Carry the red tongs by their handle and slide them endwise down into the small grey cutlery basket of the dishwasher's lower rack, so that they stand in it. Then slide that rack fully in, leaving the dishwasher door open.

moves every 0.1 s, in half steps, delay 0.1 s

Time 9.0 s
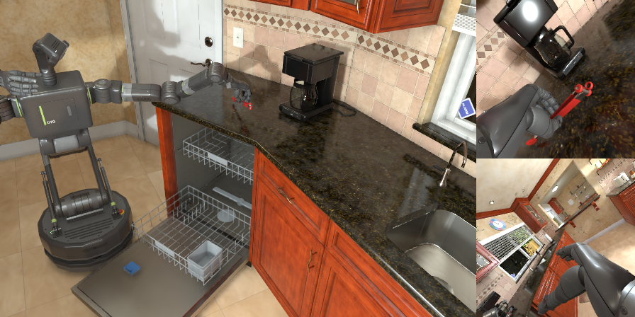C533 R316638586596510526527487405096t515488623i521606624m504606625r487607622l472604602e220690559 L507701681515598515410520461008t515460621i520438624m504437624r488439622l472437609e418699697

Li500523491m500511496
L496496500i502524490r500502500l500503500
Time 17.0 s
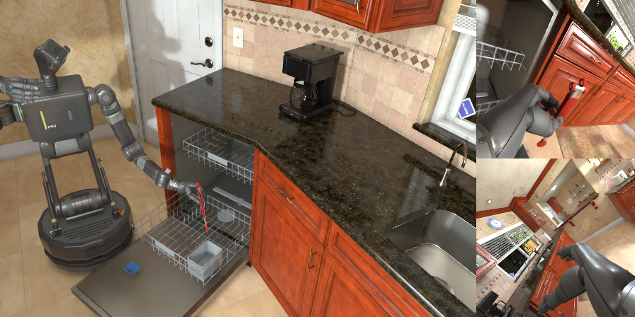C533 R317647584596510526527488405096t515488623i521606624m504606625r487607622l472604602e222699556 L460798601550536421414511451006t515461623i522440625m504441623r488443622l472441609e363782686

R500552502e515548480 L498552502e512554512
R498544502e517542479 L498542502t505471485i497525487e512552512
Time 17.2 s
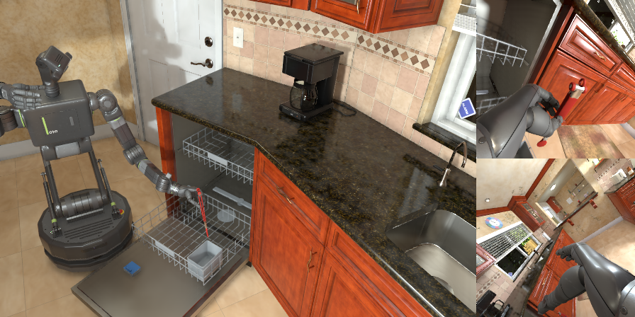C533 R317653583596510526527489404096t515488623i521606624m504606625r487607622l472604602e223704554 L460804601549536421414511451006t516461623i522440625m504441623r488443622l472441609e365787687

R498538502e519538479 L498538502500500500500e512552510
R498540502e517538479 L498540500e512554510
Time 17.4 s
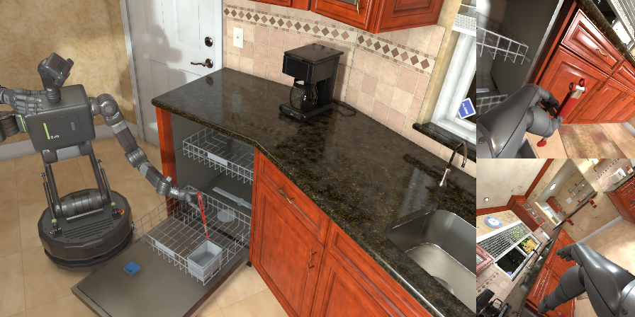C533 R317658583596510526527488404096t515488623i521606624m504606625r487607622l472604602e225708552 L460808601549536421414511451006t516461623i523440625m504441623r488443622l472441609e366793688

R498540500e519538479 L500538500e514554509
R498542502e519538479 L500538500e516554509
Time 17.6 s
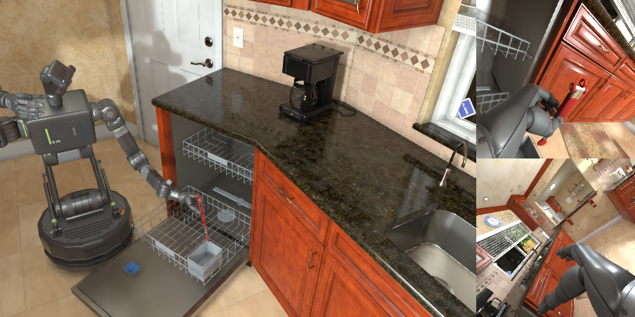C533 R317662583596510526527488404096t515488623i521606624m504606625r487607622l472604602e227712549 L460813601549537421414511451006t516461623i523440625m504441623r488443622l472441609e367798689

R498542504e519536479 L498538500e516552511
R496538506e519534479 L498536502e519552511
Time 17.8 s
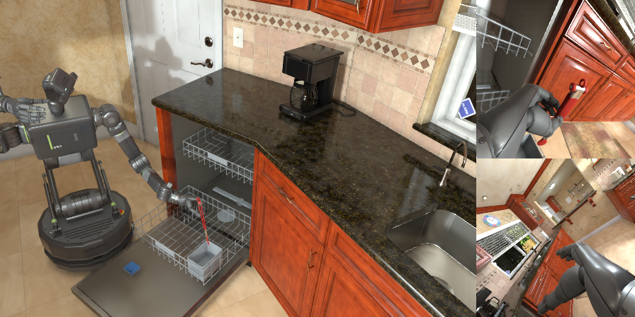C533 R318667583596510526527488404096t515488623i521606624m504606625r487607622l472604602e229716547 L459817601549537421414511451006t516461623i523440625m504441623r488443622l472441609e369804690

R494536506e519532479 L500534500e521552511
R494532506e519528481 L500528500498500498500e525550513
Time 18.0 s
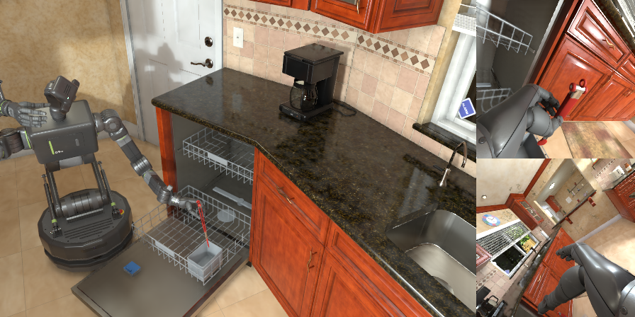C533 R317671584596510526527488404096t515488623i521606624m504606625r487607622l472604602e231719545 L459821601549537421414511451006t516461623i523440625m504441623r488443622l472441609e371809692

R495522510e521520485 L500516498e529548514
R493506512498500498500e515508491 L500502500498500498500e525530512
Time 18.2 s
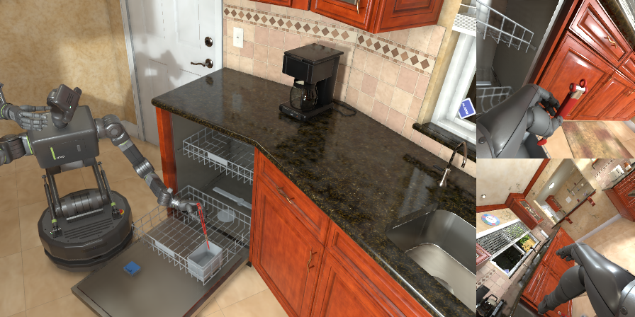C533 R317674584596510526527488404096t515488623i521606624m504606625r487607622l472604602e233721544 L460824601550536421414511451006t516461623i523440625m504441623r488443622l472441609e374814693

R493496511e506500498 L500492500498500498500e516510505
hold
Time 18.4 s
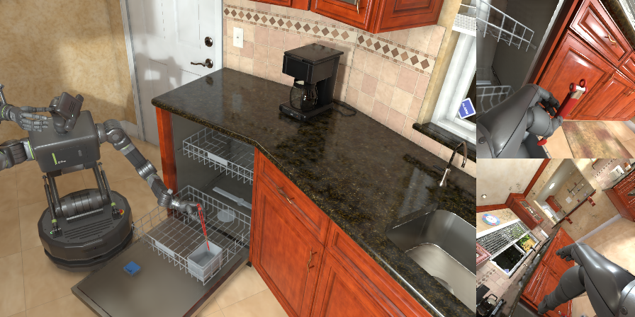C533 R316673585596509526527487405096t515488623i521606624m504606625r487607622l472604602e234720543 L460823600550535421414511451006t516461623i523440625m504441623r488443622l472441609e376816694

R496500502
hold
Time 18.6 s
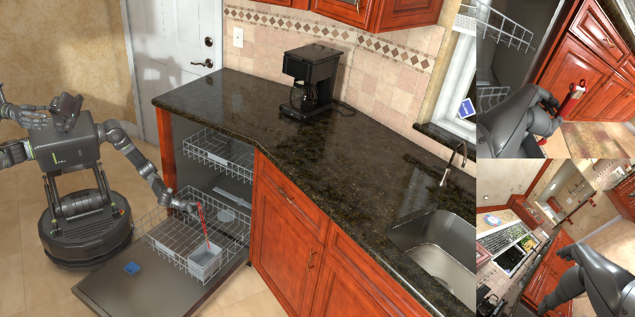C533 R316673586596509526527487405096t515488623i521606624m504606625r487607622l472604602e234720544 L460823601550535421414511451006t516461623i523440625m504441623r488443622l472441609e376815694

hold
L492512507500494502500
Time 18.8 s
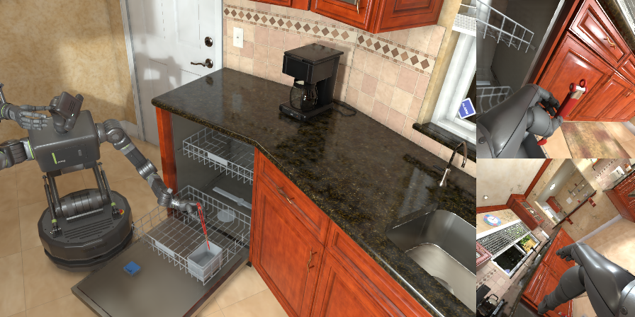C533 R316673586596509526527487405096t515488623i521606624m504606625r487607622l472604602e234720543 L460823601550535421414511451006t516461623i523440625m504441623r488443622l472441609e376815694

L487526513500488506500
L481536517501484508500
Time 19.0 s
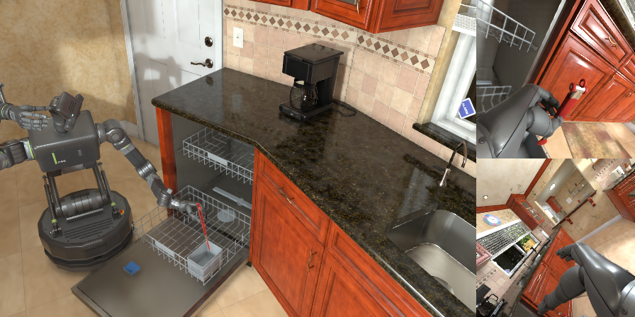C533 R316673586596509526527487405096t515488623i521606624m504606625r487607622l472604602e234720543 L459826602552536423416510447006t516461623i523440625m504441623r488443622l472441609e373816693

L483538517500482506500
L489556515500482504500
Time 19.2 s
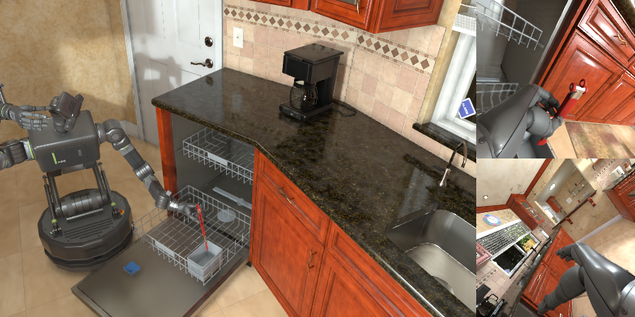C533 R316673586596509526527487405096t515488623i521606624m504606625r487607622l472604602e234720543 L457830604556538426419508442006t516461623i523440625m504441623r488443622l472441609e370818692

L495574508498482502500i497526487m501511494
L496584506498482500500
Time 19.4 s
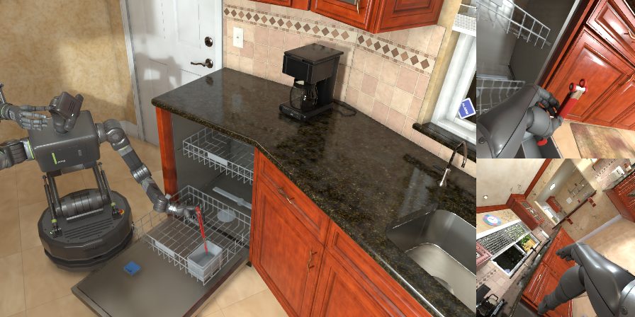C533 R316673586596509526527487405096t515488623i521606624m504606625r487607622l472604602e234720543 L457837605560538430423507437006t516461623i522440625m504441623r488443622l472441609e366820688

L496584504498484500500
L494576506500490498500
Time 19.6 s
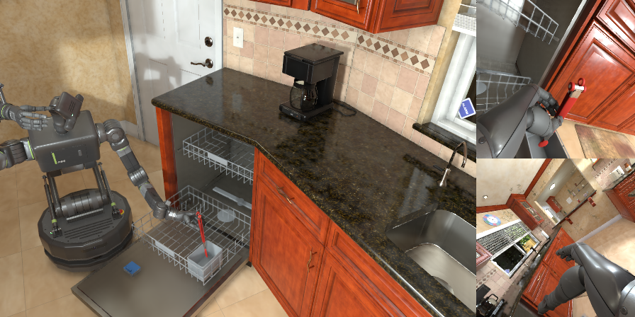C533 R316674585596509526527487405096t515488623i521606624m504606625r487607622l472604602e234720543 L457846606564537433426507433006t516462623i520440625m505441622r488443622l472441609e363821684

L493564509498496496500t503477489i500519491m500507496
L493548511t501492497i500507498m500502499
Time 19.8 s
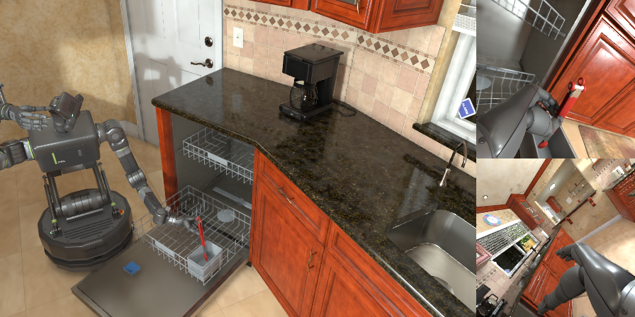C533 R316674585596509526527487405096t515488623i521606624m504606625r487607622l472604602e234720543 L456853606566536434428507431006t516462623i521440625m505441622r488443622l472441609e362822682

L495532508498500498500t500501500i499500500m500499500r500499500l500499500
L498516504t500501500i499498500m500499500r500498500l500498500
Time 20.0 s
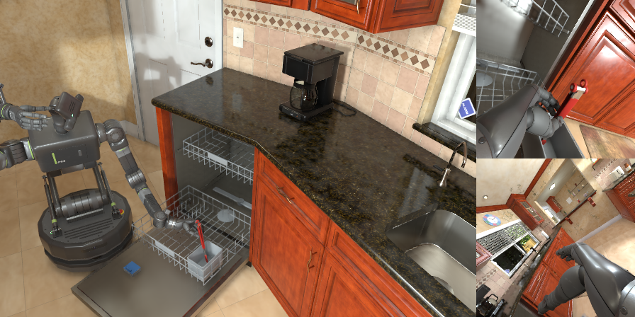C533 R316674586596509526527487405096t515488623i521606624m504606625r487607622l472604602e234720543 L456857607566535434428507431009t516464623i521439625m505441622r488443622l472441609e362822682

L500510502t500501499i499498499m500498500r500497500l500497500
L500504500t500498499i500500499m500499500r500497500l500497500
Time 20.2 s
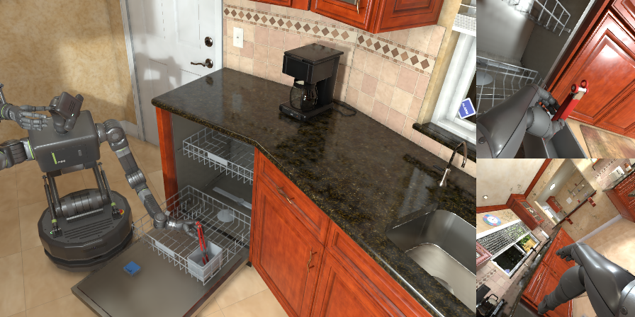C533 R316673586596509526527487405096t515488623i521606624m504606625r487607622l472604602e234720543 L456858607567535434428508431018t516469624i521435626m505437623r488441622l472439609e362822681

L498506500t500502499i500497499m500496500r500493500l500493500
L498506500t499510500i500491500m499488501r500487500l500489500
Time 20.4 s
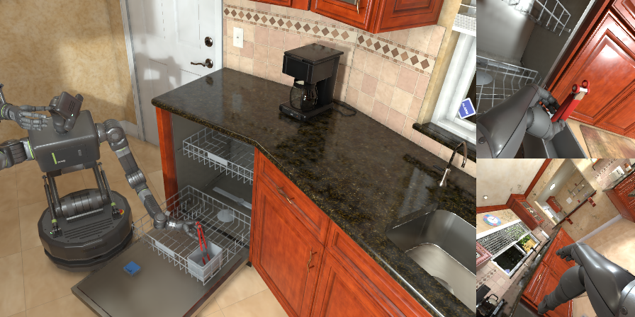C533 R316674586596509526527487405096t515488623i521606624m504606625r487607622l472604602e234720543 L456859607567535434428508431022t517470624i521433625m505434624r488438622l472436609e362822681

Lt498518500i500484500m499480501r500482500l499486501
L500502500t498520499i500483499m498479500r500485500l500484500
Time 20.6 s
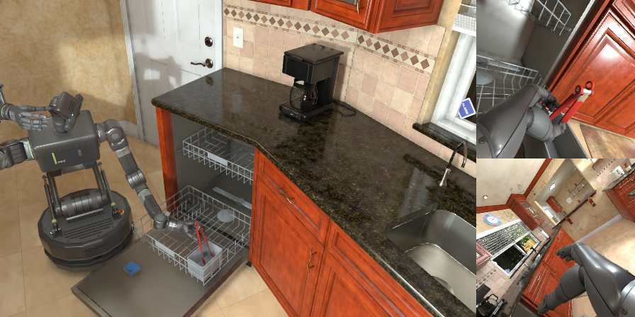C533 R316674585596509526527488405096t515488623i521606624m504606625r487607622l472604602e234720543 L456860607566535434428507431040t516479624i521425625m505424624r488428622l472427610e362822681

R498498502498500500500 Lt499504500i500497500m499496501r500497500l501496500
Lt500501500i501500500m500500501r500497500l501495499
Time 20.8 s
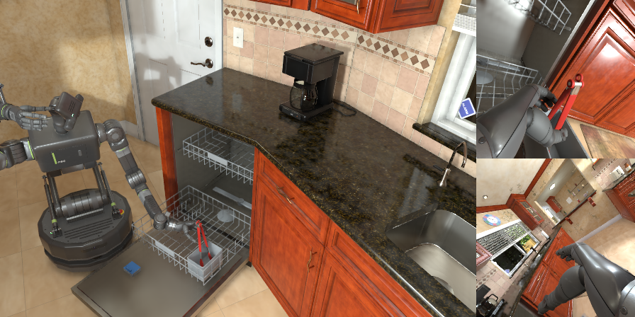C533 R316674585596510526527487405096t515488623i521606624m504606625r487607622l472604602e233720543 L456860607566535434428507431060t515489624i521416625m504414625r488421622l472419610e362822681

L498498504t500503501i500498501m500498501r500493500l501495500
L493496513i500496500m500496500
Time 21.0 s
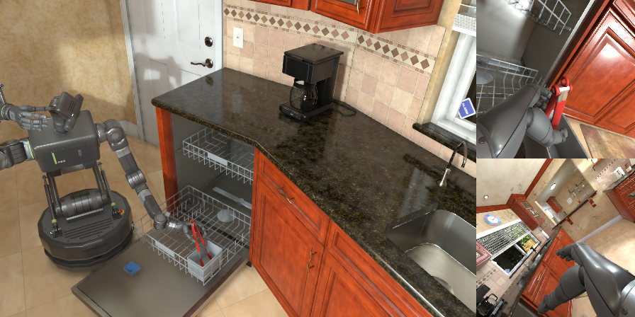C533 R316674585596510526527487405096t515488623i521606624m504606625r487607622l472604602e233720543 L456860607566535434428507431056t515488624i521418625m504416626r488419622l472417609e362822681

L488492523t500504500m500499500
L479488540l500497500
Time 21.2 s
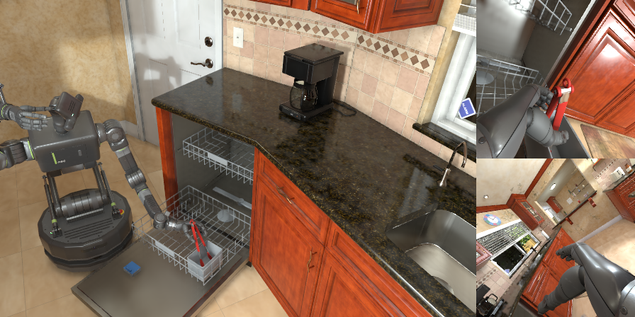C533 R316674585596510526527487405096t515488623i521606624m504606625r487607622l472604602e233720543 L455859609566535434428507431063t515492625i521415625m504413625r488415622l473414610e361822683

L472486552
L470486556e478492558
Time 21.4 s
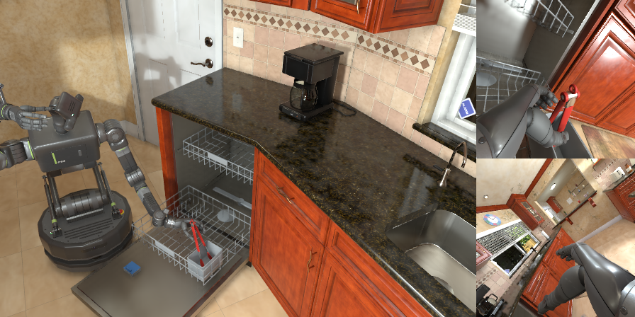C533 R316674585596510526527487405096t515488623i521606624m504606625r487607622l472604602e233720543 L452858614566535434428507431062t515492624i521415625m504414626r488414622l472412610e358821688

L473488546
R500498502 L484492527
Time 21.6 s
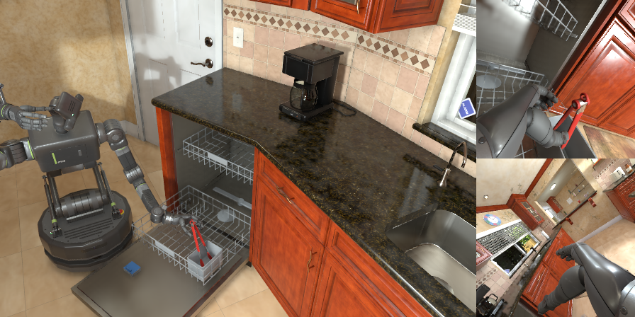C533 R316674586596510526527487405096t515488623i521606624m504606625r487607622l472604602e233720543 L449857619566535434428507431062t515492624i521415625m504414626r488414622l472412610e356820694

hold
L500498502
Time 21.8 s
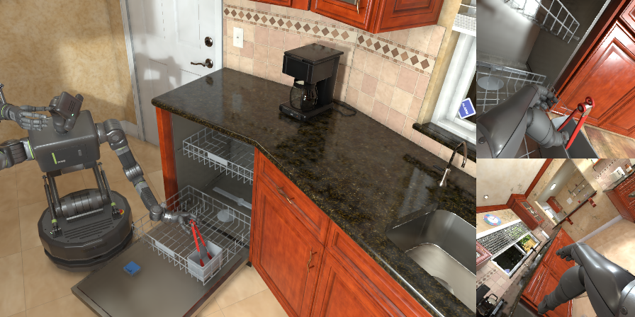C533 R316674586596510526527487405096t515488623i521606624m504606625r487607622l472604602e234720543 L448857621566535434428507431062t515492624i521415625m504414626r488414622l472412610e356820695

L500498502
hold
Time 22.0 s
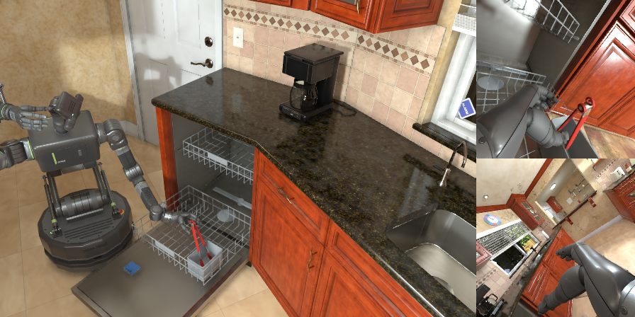C533 R316674585596510526527487405096t515488623i521606624m504606625r487607622l472604602e234720543 L448857621566535434428507431062t515492624i521415625m504414626r488414622l472412610e356820695

Le514496505
Le539488517
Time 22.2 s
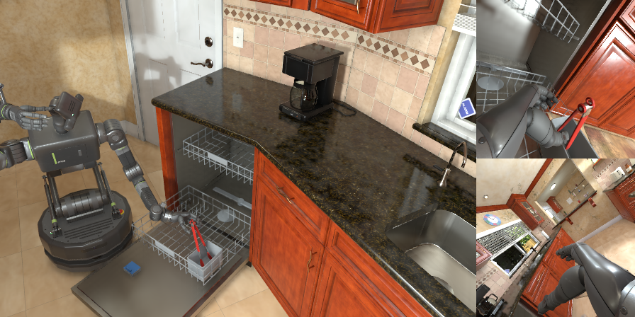C533 R316674585596510526527487405096t515488623i521606624m504606625r487607622l472604602e234720543 L448857621566535434428507431062t515492624i521415625m504414626r488414622l472412610e356820696

Le560482524
Le568478523
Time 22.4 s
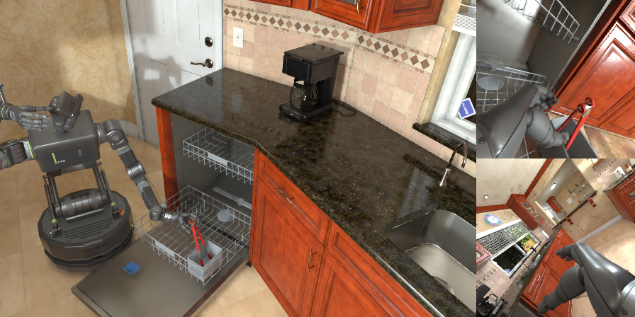C533 R316674586596510526527487405096t515488623i521606624m504606625r487607622l472604602e234720543 L448857621567535434428507431062t515492624i521415625m504414626r488414622l472412610e362818699

Le569474517
Le569472511
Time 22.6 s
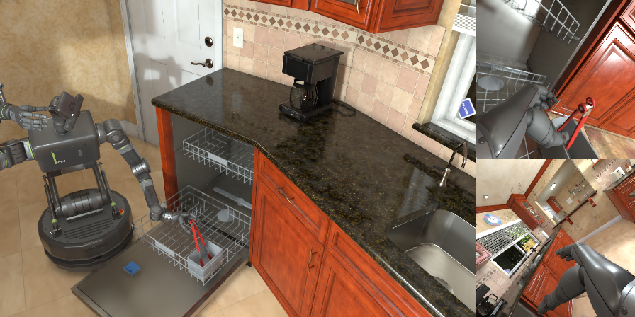C533 R316674585596510526527487405096t515488623i521606624m504606625r487607622l472604602e234720543 L448857621567535434428507431062t515492624i521415625m504414626r488414622l472412610e369815701

L500498500e557476506
Le534486502
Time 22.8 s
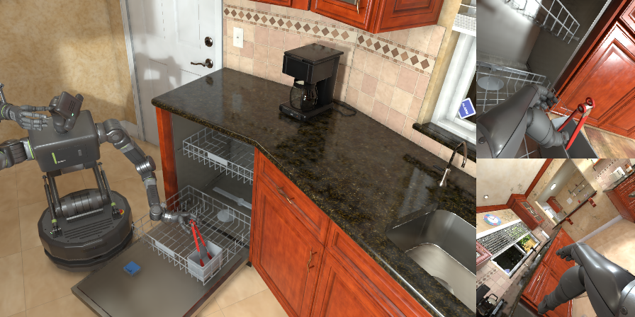C533 R316674586596510526527487405096t515488623i521606624m504606625r487607622l472604602e234720543 L448857621567535434428508431062t515492624i521415625m504414626r488414622l472412610e375813702

hold
hold
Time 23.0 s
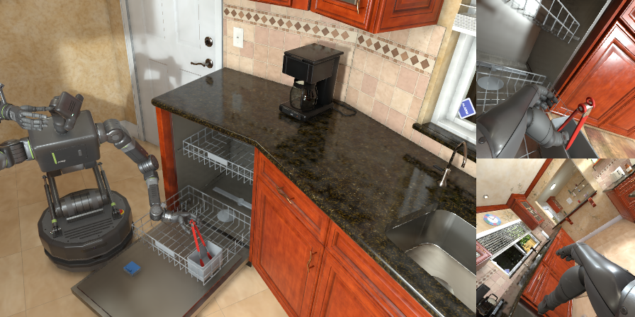C533 R316674585596510526527487405096t515488623i521606624m504606625r487607622l472604602e234720543 L448857621567535434428507431062t515492624i521415625m504414626r488414622l472412610e377812702

hold
L483498493508502499500t500494500i500505500m500505500r500505500l500502500
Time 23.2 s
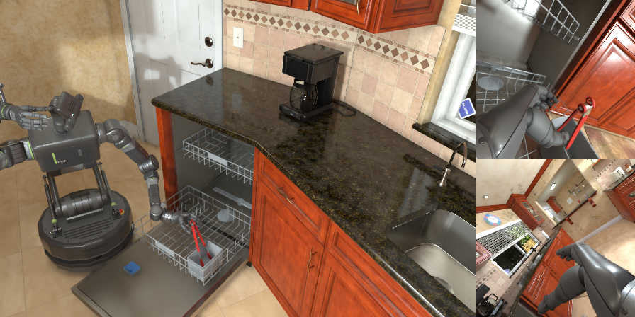C533 R316674586596510526527487405096t515488623i521606624m504606625r487607622l472604602e234720543 L448857621566535434428507431062t515492624i521415625m504414626r488414622l472412610e377812702

L465500483518502501500t500488500i500511500m500511500r500510500l500508500
L440502468526504502500t500488500i500512500m500512500r500512500l500509499
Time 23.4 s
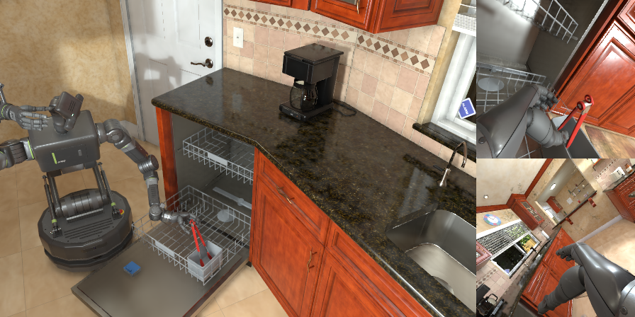C533 R316674586596510526527487405096t515488623i521606624m504606625r487607622l472604602e234720543 L445857619566539436427511432052t515486624i521420625m504419626r488419622l473416610e376813701

L422504454534504503500t500489500i500512500m500513500r500512500l500509499
L412508446538506505500t500491500i500512500m500513500r500512500l500510500e473524460
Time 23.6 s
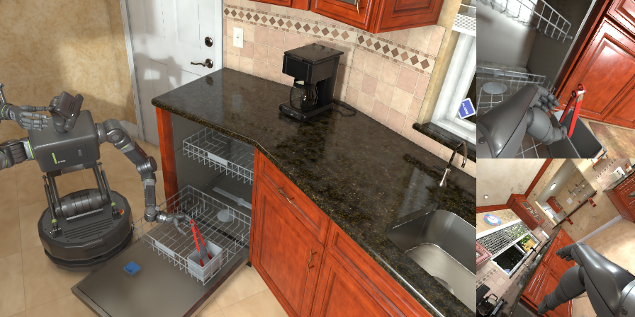C533 R316674586596510526527487405096t515488623i521606624m504606625r487607622l472604602e234720543 L437858615564547440426518435037t515479624i521428625m504428626r488427622l473422609e373815699

L409512440538506505500t500491500i500511500m500511499r500511500l500512500e472526450
L409516440536506503500t500491500i500505500r500506500l500511500e466526442
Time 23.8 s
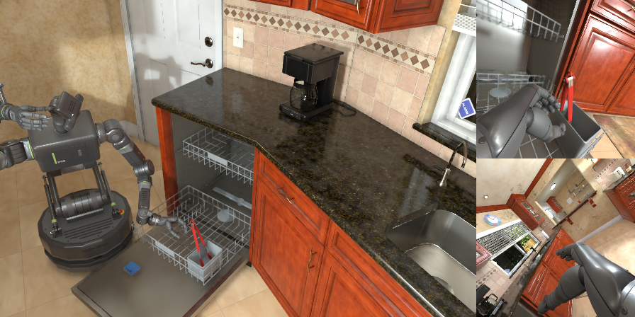C533 R316674585596510526527487405096t515488623i521606624m504606625r487607622l472604602e234720543 L428860609562556446424525440023t515474624i521435625m504436626r488434622l472429609e370817694

L407520439538506503500t500497500i500503500m500503500r500504500l500505500e459526435
L412526442538506503500t500497500l500503500e459522433
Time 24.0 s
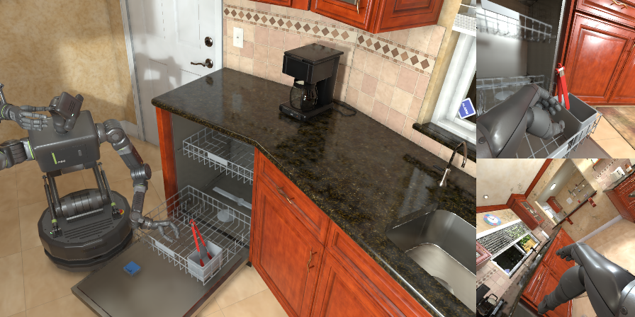C533 R316674585596510526527487405096t515488623i521606624m504606625r487607622l472604602e234720543 L419862603561564452423532445017t515469624i521437625m504438625r488437622l472435609e366820688

R498498502 L414534446538506505500t501495499i500505499m500502500e459518429
L420542452538506505500t500499500i500501500m501500500
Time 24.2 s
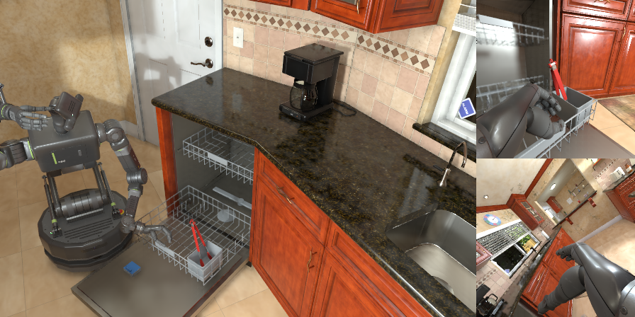C533 R316674585596510526527487405096t515488623i521606624m504606625r487607622l472604602e234720543 L410866598558571461421538452014t515468624i521439625m504439625r488438622l472436609e361822680

L431546459538506503500t500499500m500499500
L444554472538506503500t500501500m500499500
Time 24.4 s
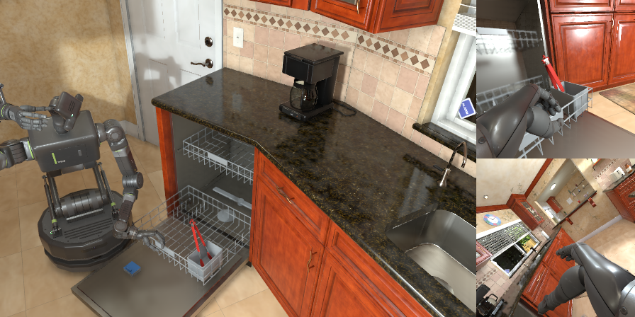C533 R316674585596510526527487405096t515488623i521606624m504606625r487607622l472604602e233720543 L402871594557576470420544459013t515467624i521439625m504439625r488438622l472436609e357823673

L457558487538506505500
L476558506536506505500
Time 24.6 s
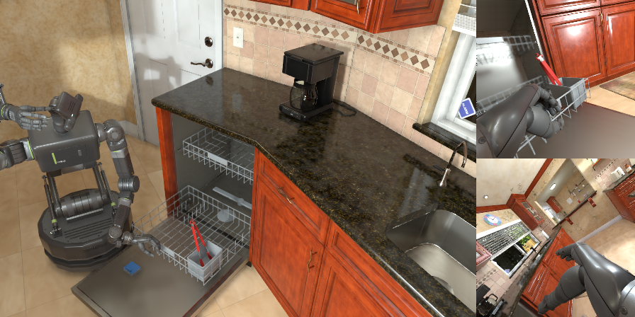C533 R316674585596510526527487405096t515488623i521606624m504606625r487607622l472604602e233720543 L397878592555581479418548467014t515467624i521439625m504438625r488438622l472436609e354823668

L493552521532506506500
L510536529524504502500
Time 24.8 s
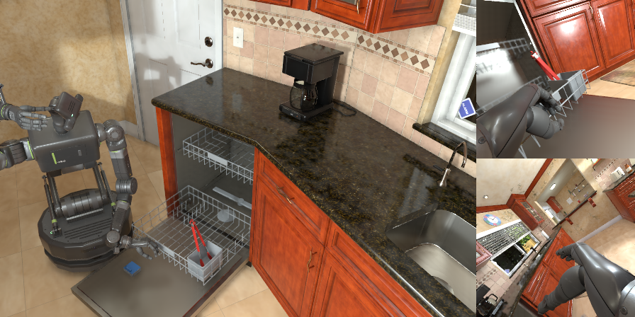C533 R316674585596510526527487405096t515488623i521606624m504606625r487607622l472604602e233720543 L396884595554583488417550475014t515468624i521439625m504438625r488438622l472436609e353823665

L520518533514502501500e517500511
L524506532506500500500e522500520
